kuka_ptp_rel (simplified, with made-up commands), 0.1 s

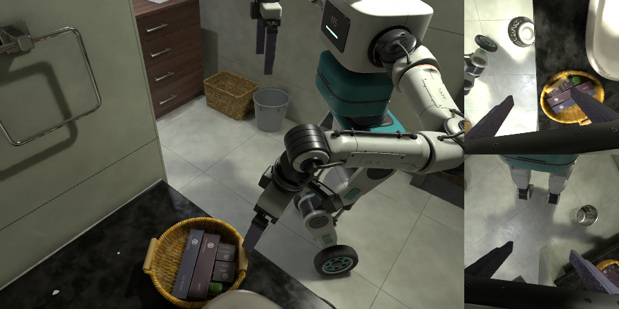R joints 117 2 -85 84 -64 98 -94, 368 62 336, 0 0 -100, 0 100 0, 128. L joints 49 81 -39 83 94 -91 -41, 440 527 174, 15 -19 -97, 65 76 -4, 128. Torso joints 334. Camera 556 939 746, -8 -75 -66, -99 11 0

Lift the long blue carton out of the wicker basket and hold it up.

R: PTP_REL {A1 0.09, A2 -0.02, A3 0.07, A4 -0.10, A5 0.07, A6 0.10, A7 -0.03}
L: PTP_REL {A1 2.73, A2 -0.98, A3 -2.51, A4 -1.29, A5 -0.55, A6 -0.14, A7 -2.57}
SET_torso({t1 -0.9})
